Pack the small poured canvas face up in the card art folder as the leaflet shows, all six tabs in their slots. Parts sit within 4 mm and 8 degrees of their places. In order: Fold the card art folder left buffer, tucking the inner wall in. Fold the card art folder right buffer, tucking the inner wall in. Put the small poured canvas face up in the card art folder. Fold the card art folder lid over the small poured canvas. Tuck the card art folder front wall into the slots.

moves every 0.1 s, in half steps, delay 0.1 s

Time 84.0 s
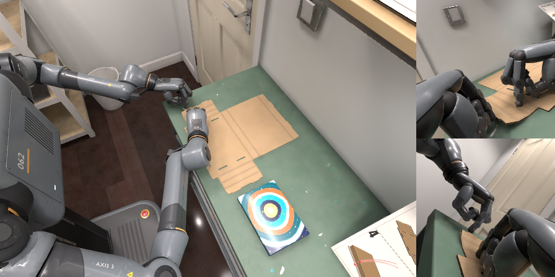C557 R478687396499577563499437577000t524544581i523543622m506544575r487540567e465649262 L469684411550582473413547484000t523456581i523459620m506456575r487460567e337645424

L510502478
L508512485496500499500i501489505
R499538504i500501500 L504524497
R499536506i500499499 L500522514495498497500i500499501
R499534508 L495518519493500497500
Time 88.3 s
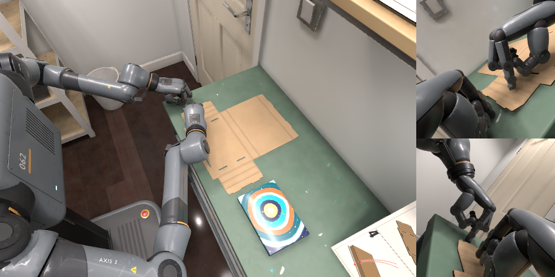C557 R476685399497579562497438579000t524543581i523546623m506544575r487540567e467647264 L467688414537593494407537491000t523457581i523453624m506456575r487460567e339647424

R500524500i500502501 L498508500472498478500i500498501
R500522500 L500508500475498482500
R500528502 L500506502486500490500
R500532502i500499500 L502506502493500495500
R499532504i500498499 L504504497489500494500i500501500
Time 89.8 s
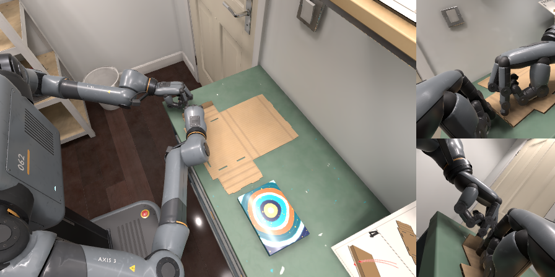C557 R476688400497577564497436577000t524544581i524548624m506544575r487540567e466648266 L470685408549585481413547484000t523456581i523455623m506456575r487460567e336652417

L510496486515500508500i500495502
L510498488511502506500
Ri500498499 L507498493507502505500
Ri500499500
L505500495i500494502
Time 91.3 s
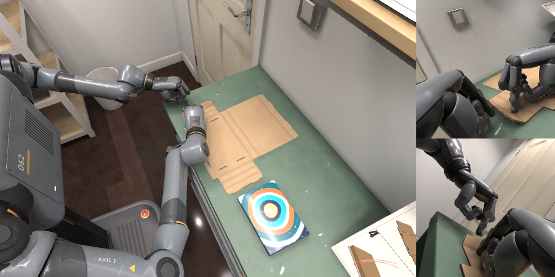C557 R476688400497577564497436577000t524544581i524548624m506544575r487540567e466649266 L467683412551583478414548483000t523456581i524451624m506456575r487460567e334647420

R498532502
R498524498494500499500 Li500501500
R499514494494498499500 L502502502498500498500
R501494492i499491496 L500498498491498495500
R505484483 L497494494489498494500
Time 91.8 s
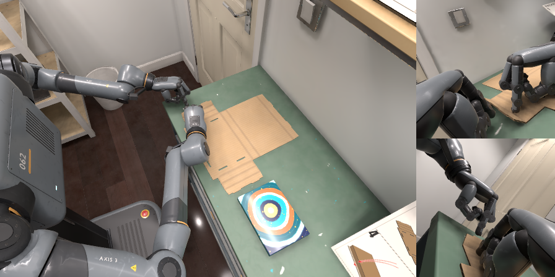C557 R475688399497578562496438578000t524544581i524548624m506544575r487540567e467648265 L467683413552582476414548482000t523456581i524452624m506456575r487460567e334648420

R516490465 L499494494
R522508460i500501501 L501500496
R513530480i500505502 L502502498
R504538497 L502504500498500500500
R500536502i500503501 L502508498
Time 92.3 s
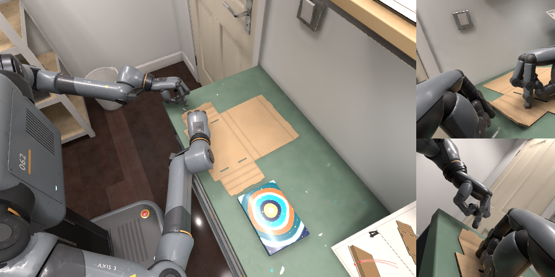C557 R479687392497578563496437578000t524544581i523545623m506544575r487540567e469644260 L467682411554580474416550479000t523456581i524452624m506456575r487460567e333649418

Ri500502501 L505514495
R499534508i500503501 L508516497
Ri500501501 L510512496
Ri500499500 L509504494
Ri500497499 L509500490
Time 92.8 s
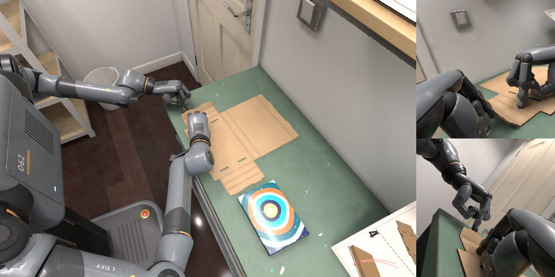C557 R478688392497577563496437577000t524544581i524549625m506544575r487540567e468644260 L468684409554580473416550479000t523456581i523453624m506456575r487460567e334651417

L510502488
Ri500497499 L510504488
hold
Ri500497499
Ri500496499 L506510499
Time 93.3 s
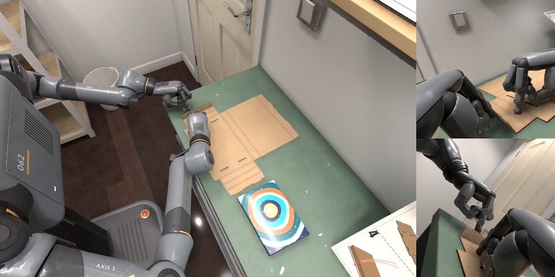C557 R478688392497577563495437577000t524544581i524548624m506544575r487540567e469644260 L469683407554580473416550479000t523456581i524452624m506456575r487460567e335653415

Li500501500
hold
hold
Ri500496498 L507510495500498502500
Ri500495498 L509510490500496502500
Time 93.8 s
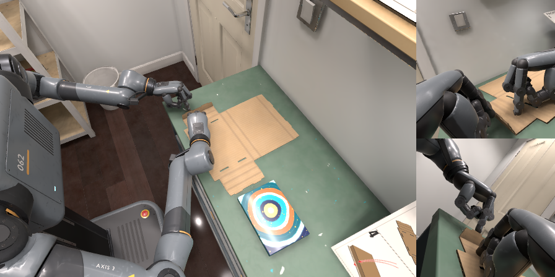C557 R478688392497577563495437577000t524544581i524548624m506544575r487540567e469644260 L470683406554580474416550479000t523456581i523453624m506456575r487460567e335653415

L510512488i500501500
Ri500498499 L512514486
Ri500496499 L512516488503500504500
L510516490505500507500
Ri500497499 L511516492510500509500i500502499
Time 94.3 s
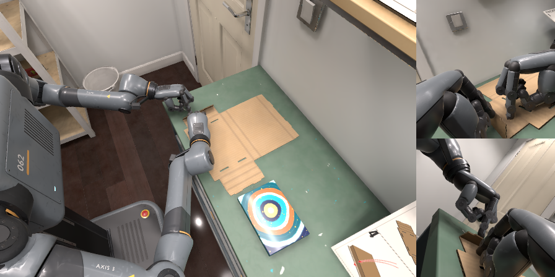C557 R478688392497577563496437577000t524544581i524549624m506544575r487540567e469644260 L472683402554581476416550479000t523456581i524452624m506456575r487460567e337658411

Ri499494498 L510518490514500510500
Ri499493497 L511518492520500513500e518512497
L509518494523500514500i500501500e520510501
Ri499492497 L508522497520500513500e518510499
L506522499516498511500e514508498
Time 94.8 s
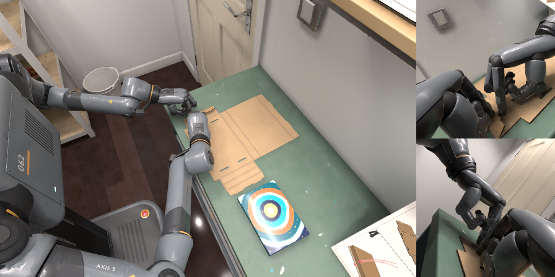C557 R478688392497577563496437577000t524544581i524549624m506544575r487540567e468644260 L473685400546588490412545486000t523457581i523453624m506456575r487460567e341661409

L505516503509498507500i500502499e508504499
L501514506e502500500
L498508513e497494507
Ri499492497 L495498519501500504500i500501500e494488513
L492494526503500504500e493484517
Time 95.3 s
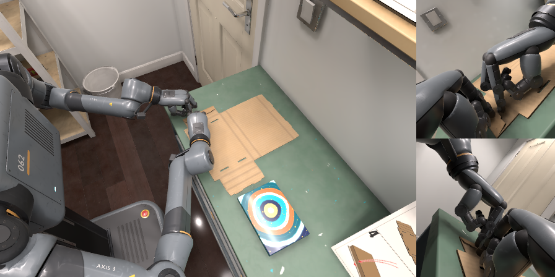C557 R478688392497577563495437577000t524544581i524548624m506544575r487540567e469644260 L473686400543590496410542488000t523457581i523453624m506456575r487460567e343661410

L489498528507500505500e491484518
L489506528512500508500
L490510526512500508500
L497506519507500505500
hold
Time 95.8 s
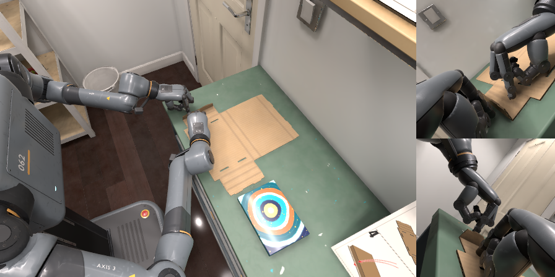C557 R478688393497577563495437577000t524544581i524547624m506544575r487540567e469644260 L469686407538592503408538492000t523456581i523453624m506456575r487460567e341657414

hold
Ri499492496
L503504504500500500500
hold
Ri499491496
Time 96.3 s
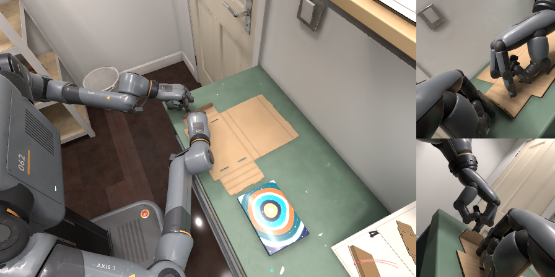C557 R478688393497577563495437577000t524544581i524548624m506544575r487540567e469644260 L469686407538592504408538492000t523456581i523453624m506456575r487460567e341657415

Ri499490496
L502508502
L502512502
Ri499491496 L502516502
L506516497
L510512488
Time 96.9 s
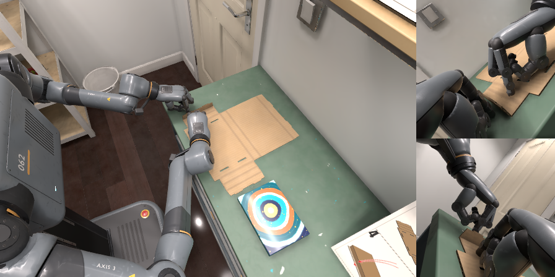C557 R478688393497577563496437577000t524544581i523547624m506544575r487540567e469644260 L469687407538592504408538492000t523456581i523453624m506456575r487460567e340657414

R499534504 L513510484
R497534509 L514508487
R497534509 L510506490491500497500i500499500
Ri499492496 L507504493478502490500
L505502493469502485500
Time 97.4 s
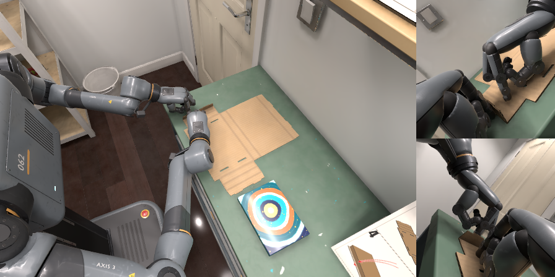C557 R478687393497577563495437577000t524544581i523544623m506544575r487540567e469645260 L471687405539592503408539491000t523457581i523455623m506456575r487460567e342660412

L505500493466502481500
L505498493466502481500
L507498491471502485500
L508498488480500489500i500496501
L510496486489500494500
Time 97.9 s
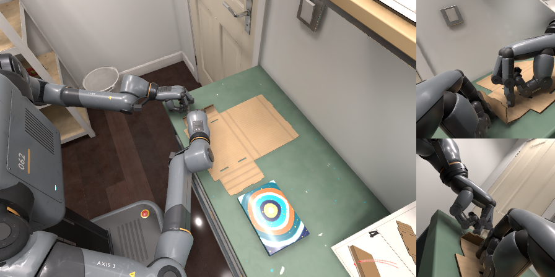C557 R478687394497577563495437577000t524544581i523543622m506544575r487540567e469644261 L471687405552583478415548480000t523457581i523456623m506456575r487460567e337658411

Ri500494497 L509496484
hold
Li500495502
Ri499493497
Li500494502
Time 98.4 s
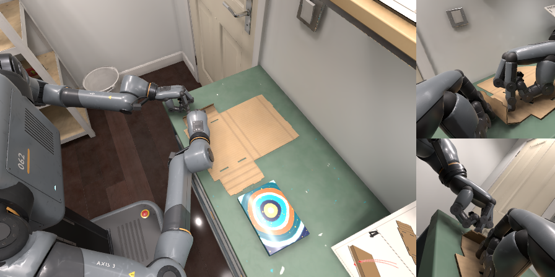C557 R478687394497577563495437577000t524544581i523543622m506544575r487540567e469644260 L471686404554581476416549478000t523458581i523456623m506456575r487460567e337658410

Li501493502
Ri500495497 L509502484i501492503
R499536504 L510498486
R497536505 L510496486
Ri500494497 L512494488i501492502
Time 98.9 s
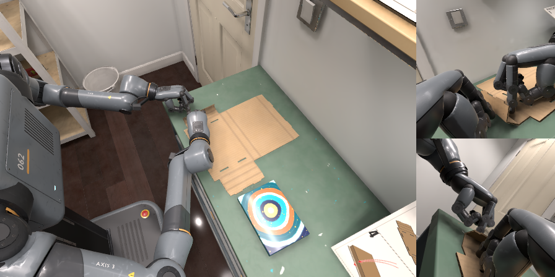C557 R478688393497578563495437578000t524542581i523544623m506544575r487540567e469644260 L471685403554580475416550478000t523457581i523454623m506456575r487460567e337658411

R499534504 L510496490
Ri500495497
hold
R499536504i499493497 Li501492502
Ri500495498
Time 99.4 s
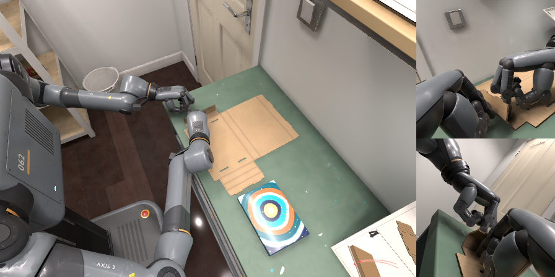C557 R478687393497577563496437577000t524544581i523545623m506544575r487540567e468645260 L472684402554581475416549478000t523457581i523454624m506456575r487460567e337658410

Ri500494498
Ri499493496
R499536504 L505502505502500502500i501492502
Ri500494497 L500506514511500506500
R498526502i500495497 L495510521518500509500i501492502
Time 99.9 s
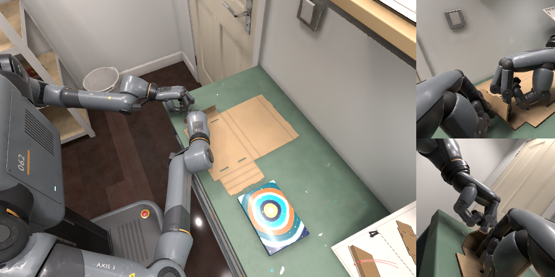C557 R478687394497577563496436577000t524544581i523545623m506544575r487540567e468645261 L472684402553581476416549478000t523457581i524452624m506456575r487460567e337658410

R500506498i500495498 L492512524520500511500
R506492485494506501500 L493512521516500509500
R516484463492516501500 Li500501500
R526482441488526500500i500494497 Li500502499
R533488430486532500500i500502501 Li500503499
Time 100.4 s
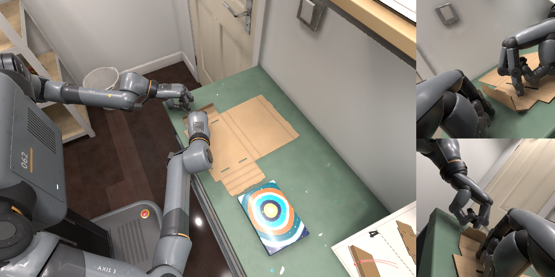C557 R480686390499580560501440580000t524544581i523542621m506544575r487540567e466646255 L470687408547587487412545484000t523456581i524449625m506456575r487460567e337656413

R535500431486534500500i500505502 L500500498i500503499
R533510442488530500500i501506503
R522524462492522501500
R508542486i500502501
R498540502
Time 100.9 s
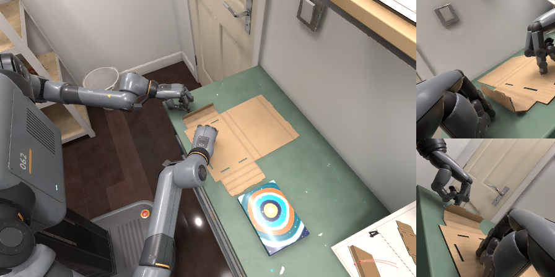C557 R488687373513586549524450583000t524544581i523547624m506544575r487540567e451656244 L470687407547587487412545485000t523456581i524452624m506456575r487460567e337656413

R498538502 L500502502
hold
Ri500497499
Ri500497499
Ri500497499 L504504499502500502500
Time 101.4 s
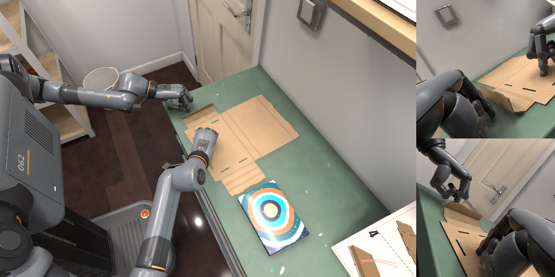C557 R488688372515585550524448582000t524544581i524549624m506544575r487540567e449658244 L470686406547587487412545485000t523456581i524452624m506456575r487460567e337656413

L507508491507500505500
Ri500496499 L509510484509498507500
L511508484512496508500
Ri500496498 L511508482514498510500
L515508481518500511500
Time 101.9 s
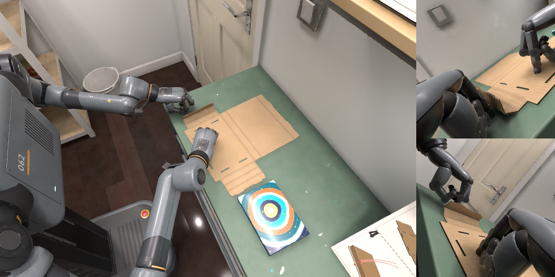C557 R488688372515585550524447582000t524544581i524548624m506544575r487540567e450658244 L470687403543590494410542487000t523456581i524452624m506456575r487460567e340660410

Ri500495498 L515508479516500509500
Ri500498500 L514510477507500507500
R499540504 L516510477
R497540507i500496498 L515508481500502502500i500498501
R496538511 L510508490493502497500
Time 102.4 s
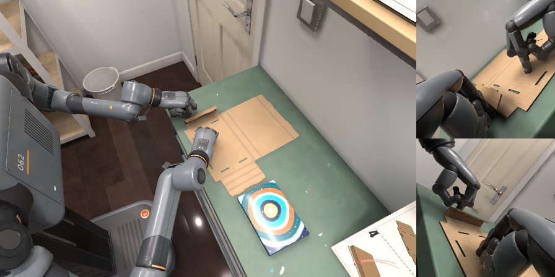C557 R488688373515585550524448582000t524544581i524548624m506544575r487540567e450658244 L473687399538592504408538490000t523456581i523454623m506456575r487460567e345663408

Ri500497499 L507506495478502490500
Ri500496499 L505504495469502485500i500495502
L505500495466502481500
Ri500498499 L507500493466500481500i500494502
L507500493471500485500
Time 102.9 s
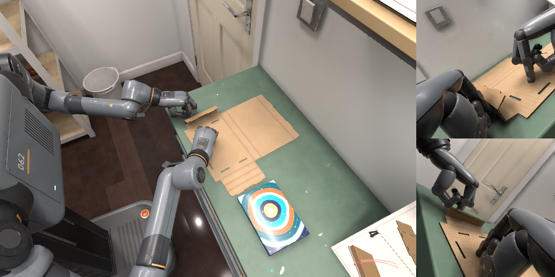C557 R488687373515585550524448582000t524543581i523546623m506544575r487540567e450658245 L473687399547587488412545483000t523457581i523456623m506456575r487460567e341663407

L510496488480502489500i501493503
Ri500496499 L513492484493500497500
R497540505 L515490481505500503500i501493502
Ri500497499 L515492481512500508500i500495502
R497538507i500498499 L514496485514500510500
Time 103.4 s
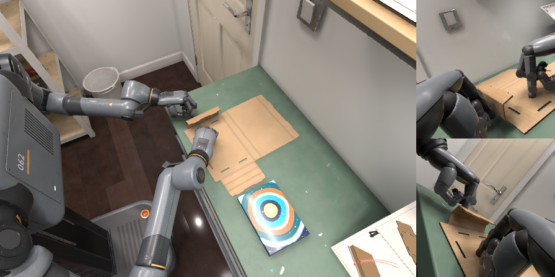C557 R488688373515585550524448582000t524544581i523547624m506544575r487540567e450658245 L474684396553582478415549478000t523456581i523454623m506456575r487460567e341663405

L514498485516500509500i500494502
L515500483514500508500i500495502
L517502481509500505500i501493502
L514504485505500503500
Li500495502
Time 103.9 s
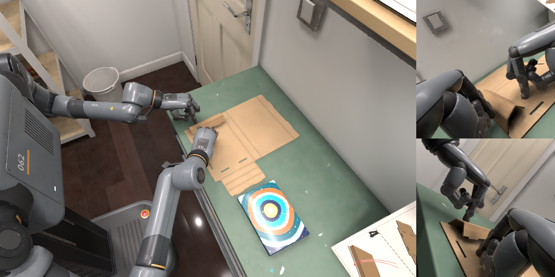C557 R488688373515585550524448582000t524543581i523547624m506544575r487540567e449658245 L477683392546588490412544484000t523456581i523453624m506456575r487460567e346666403

L499500508502502502500i501491503
L489494530505502503500
L484484539505500505500i500495501
R497538507494500501500 L486474535507500505500
L492476524507500503500i500505499
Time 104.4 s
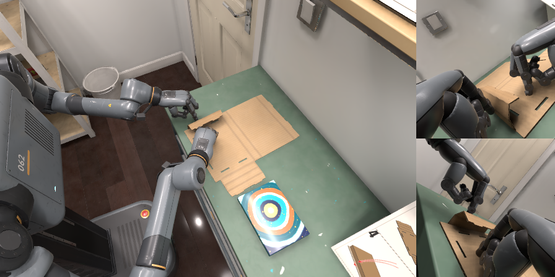C557 R488688373515585550524448582000t524543581i523547624m506544575r487540567e450658245 L474681395544590493411543486000t523456581i524445626m506456575r487460567e345663407

L500490512
Ri500499499 L503500506i500505499
Li500505498
hold
L506496501496500499500i500502499
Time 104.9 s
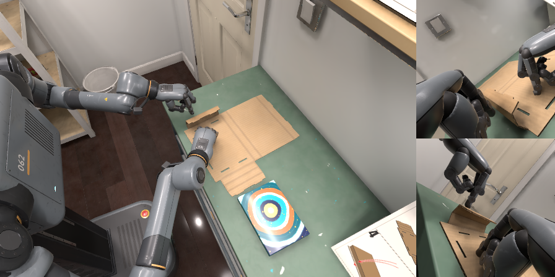C557 R488688373515585550524448582000t524543581i523547624m506544575r487540567e449658245 L473677398543590496410542487000t523456581i524451625m506456575r487460567e344661410

L511484494489500496500i500502499
L516484485489502494500
Ri500500499 L519494479493502497500
L515508483i500501500
L509516494
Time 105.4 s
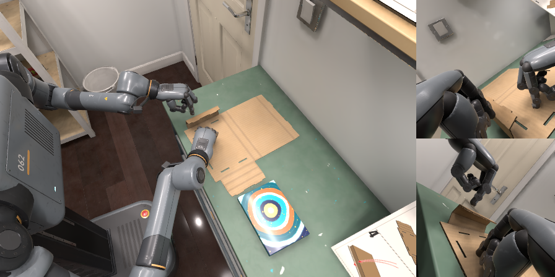C557 R488688373515585550524448582000t524543581i523547624m506544575r487540567e449658245 L475674394546588490411544486000t523456581i523454623m506456575r487460567e346663409

L506518499
Ri500500499 L506516501i500499500
Ri500501500 L506516501i500499501
L506518501
Ri500502500 L506518501i500497501
